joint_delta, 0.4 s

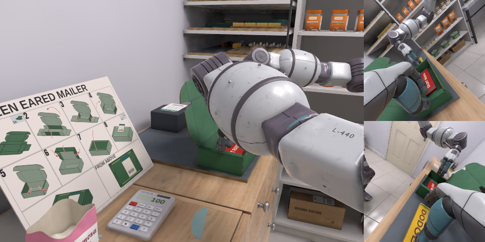R joints 54 43 -39 99 85 -79 -57, 631 -178 58, 0 1 -100, -3 100 1, 119, tips 21 -11 153, 30 127 154, 6 129 154. L joints 60 47 -49 106 87 -66 -54, 634 123 94, 14 -8 -99, 3 100 -8, 16, tips 21 -37 152, 30 -73 153, 6 -76 153. Torso joints 511. Base. Camera 404 890 422, 41 -86 -31, -90 -43 1

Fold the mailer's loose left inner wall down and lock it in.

R500500499500499500501499t500500500i500500501m500499501 L516498490506481483520498t501501501i500502502m500506501 B500500500
